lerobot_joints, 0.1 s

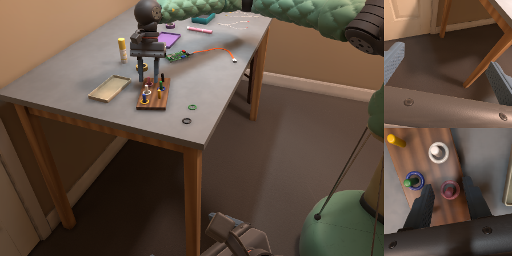R joints -43 83 49 107 -81 80 -37, 612 -668 40, 24 27 -93, 75 -67 0, 39. L joints 51 7 -18 88 76 -90 140, 890 -34 140, 9 -88 -47, -100 -9 -2, 110. Torso joints 461. Camera 1052 210 591, -45 -64 -62, -82 58 0
{"right_j1.pos": -43.5, "right_j2.pos": 83.0, "right_j3.pos": 49.2, "right_j4.pos": 106.9, "right_j5.pos": -81.1, "right_j6.pos": 79.6, "right_j7.pos": -37.1, "right_grip.pos": 36, "left_j1.pos": 51.2, "left_j2.pos": 7.3, "left_j3.pos": -18.1, "left_j4.pos": 88.2, "left_j5.pos": 75.6, "left_j6.pos": -89.9, "left_j7.pos": 139.9, "left_grip.pos": 100, "t1.pos": 461.0}

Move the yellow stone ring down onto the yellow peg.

{"right_j1.pos": -42.2, "right_j2.pos": 83.7, "right_j3.pos": 49.9, "right_j4.pos": 106.6, "right_j5.pos": -79.9, "right_j6.pos": 81.7, "right_j7.pos": -37.9, "right_grip.pos": 36, "left_j1.pos": 51.2, "left_j2.pos": 7.3, "left_j3.pos": -18.1, "left_j4.pos": 88.2, "left_j5.pos": 75.7, "left_j6.pos": -89.9, "left_j7.pos": 139.9, "left_grip.pos": 100, "t1.pos": 461.0}
